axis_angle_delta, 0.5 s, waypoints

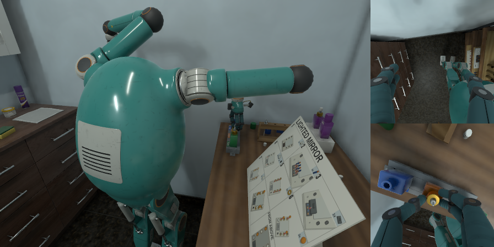R 367 -314 79, 0 0 -100, -81 -59 1, 24, tips 0 -21 146, 12 20 146, -12 20 147. L 283 330 319, 0 0 -100, 0 -100 0, 126, tips 0 75 145, 12 -74 147, -12 -74 147. Base. Camera -564 -470 559, 81 38 -45, 42 -91 -3

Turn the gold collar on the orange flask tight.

right position: 0.0 0.0 0.0; rotation: -0.05 0.10 -0.99 0.1; gripper: 0.2; thumb: 0.0 1.5 -0.5; index: 0.0 -1.0 -0.3; middle: 0.0 -1.1 -0.4
left position: 0.0 0.0 0.0; rotation: 0.72 0.68 -0.17 0.3
base: 0.0 0.0 0.0
